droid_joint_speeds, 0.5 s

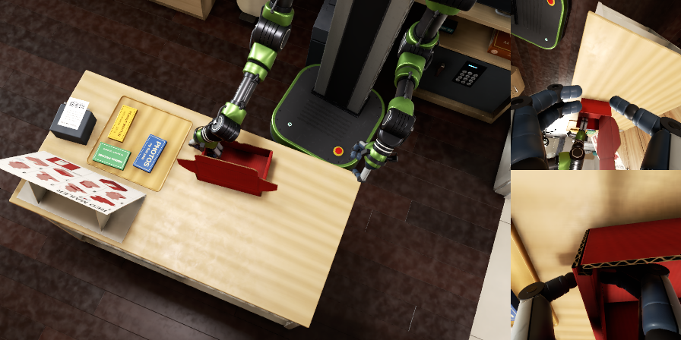R joints -4 24 53 -42 -69 -85, 634 -253 783, 11 1 -99, -25 97 -2, 5, tips 0 -12 128, 12 10 130, -12 10 130. L joints 12 -13 124 9 -67 -159, 463 229 950, 16 -36 -92, 91 41 0, 35, tips 0 26 130, 12 -25 130, -12 -25 130. Torso joints 703. Base. Camera 1128 228 2548, -28 -16 -95, -52 85 1

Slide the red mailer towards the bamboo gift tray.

[-0.01, -0.01, 0.01, 0.00, -0.01, 0.01, 0.91, 0.000, -0.018, 0.006, 0.000, 0.015, 0.004, 0.000, 0.016, 0.004, 0.00, 0.00, 0.00, 0.00, 0.00, 0.00, 0.72, 0.000, 0.000, 0.000, 0.000, 0.000, 0.000, 0.000, 0.000, 0.000, 0.000, 0.000, 0.000, 0.000]
